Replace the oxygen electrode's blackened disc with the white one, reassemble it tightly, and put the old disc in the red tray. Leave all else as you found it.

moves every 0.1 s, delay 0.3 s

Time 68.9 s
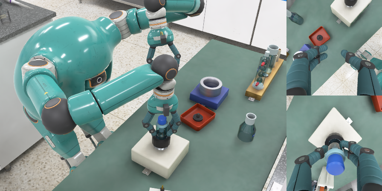C538 R515674429500600500598500520028t500477645i512522646m488522646e448637403 L519657488518592466402516490032t500525646i512476646m488476646e550629565

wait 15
R500501500500499500500t500506498i500495499m500496499
Rt500501500i500499500m500499500
Rt500499500i500501500m500501500
Rt500497500i500503500m500503500
R500501500500499500500t500496500i500504500m500504500
Rt500492500i500507500m500508500
Rt500485500i500515500m500515500
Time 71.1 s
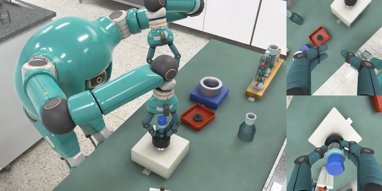C538 R515675429500600500598500521031t500476646i512524647m488523646e448637403 L519657488518592466402516490032t500525646i512476646m488476646e550629565

Rt500485500i500515500m500515500
Ri500511500
R500501500500501500500
R501503500500502500500
R501505500
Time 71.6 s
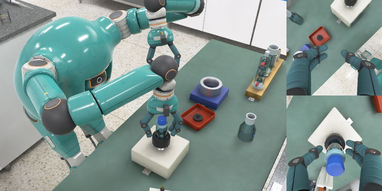C538 R515675429500600500598500522061t500461646i512538647m488538646e448637403 L519657488518592466402516490032t500525646i512476646m488476646e550629565

R501508500
R500510500
R500510500
R501509500
hold
